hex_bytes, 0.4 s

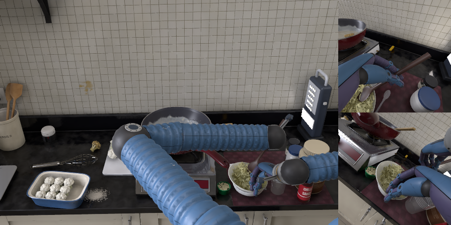R 290 983 1016, -28 96 10, -12 -13 98, 7, tips 14 28 144, 22 48 142, 6 52 142, -11 56 138. L 389 904 1183, 58 71 40, 68 -15 -72, 0, tips 14 -36 144, 23 -48 142, 6 -44 141, -10 -52 137. Camera 1049, -1 53 85, 100 3 0

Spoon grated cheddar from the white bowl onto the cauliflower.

7FC7FF7FF800800800FFF8008008008057EE8038008008008008008007297CA8BC84C6617CDFFF800800800800800800800800800800800800
